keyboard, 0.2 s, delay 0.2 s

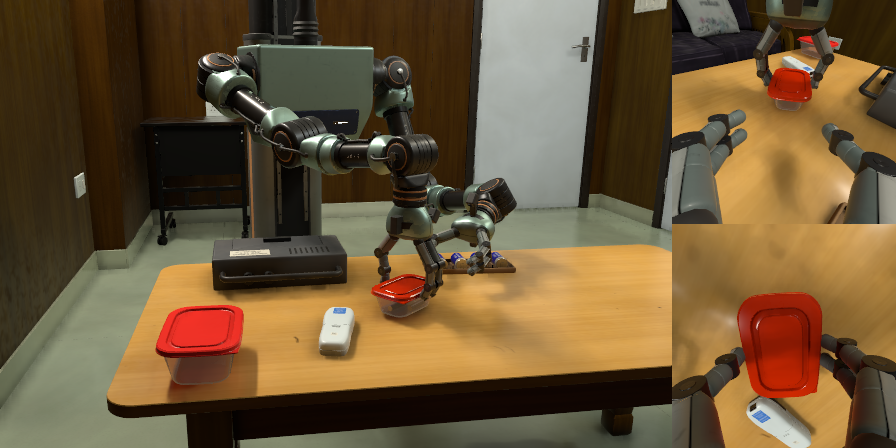R 128 371 1033, 0 100 0, 73 0 -68, 80, tips 0 -51 146, 12 46 147, -12 46 147. L 225 360 1142, -56 38 -73, -80 -2 60, 84, tips 0 51 145, 12 -50 147, -12 -50 147. Base. Camera 420, 0 24 97, 100 0 0

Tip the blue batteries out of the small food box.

R> x14 L> a18 f8 s19 k1
